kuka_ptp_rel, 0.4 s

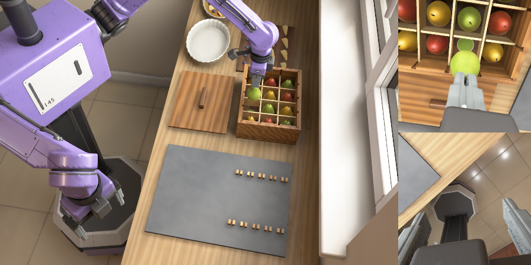R joints 154 4 11 75 21 -97 39, 553 -207 400, 0 0 -100, 0 -100 0, 94. L joints 145 20 -22 91 13 -58 17, 490 481 189, 0 0 -100, 49 -87 0, 3. Torso joints 811. Base. Camera 933 -307 1205, -37 42 -83, 75 66 -1

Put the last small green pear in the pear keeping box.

L: PTP_REL {A1 -4.75, A2 1.43, A3 1.22, A4 0.06, A5 -1.20, A6 5.68, A7 -1.97}
L: GRIP(5.8)
